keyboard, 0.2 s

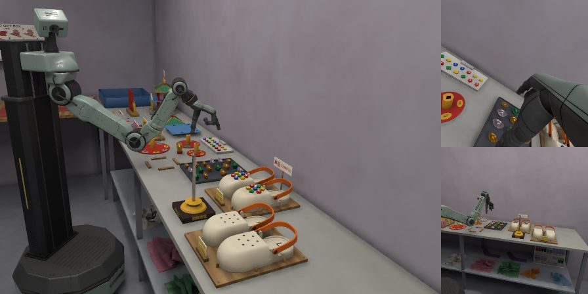R -55 473 1639, 7 100 3, 94 -8 33, 82, tips 20 -13 147, 20 125 148, 8 52 90, -13 48 79. Base. Camera 667, 1 33 95, 100 -4 0

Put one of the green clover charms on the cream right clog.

> x1 B 0 0 4.4
